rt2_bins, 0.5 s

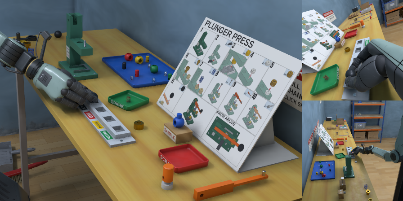R 173 -581 38, 74 -41 -53, -48 -88 0, 8, tips 19 37 149, 21 74 151, 8 52 85, -13 48 76. Camera -740 -1565 623, 71 58 -40, 65 -75 6

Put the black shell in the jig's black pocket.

0 129 127 135 141 152 130 255 128 127 128 128 128 128 128 128 125 128 129 127
